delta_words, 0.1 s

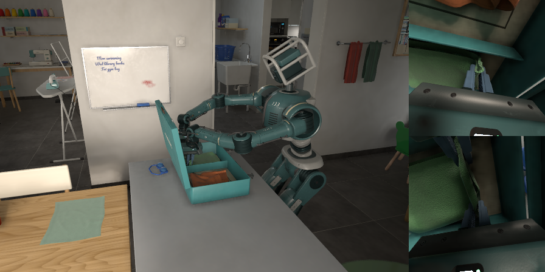R -116 721 1557, 1 96 -27, -95 -7 -29, 9. L -83 723 1464, -13 97 22, -95 -6 -29, 10. Base. Camera 1550, 0 36 93, 100 0 0

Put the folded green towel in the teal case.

R left 3 down 3 near 1 cw 1 tipleft 1 close 2 L left 2 down 3 near 1 tipleft 1 close 2 B500500500
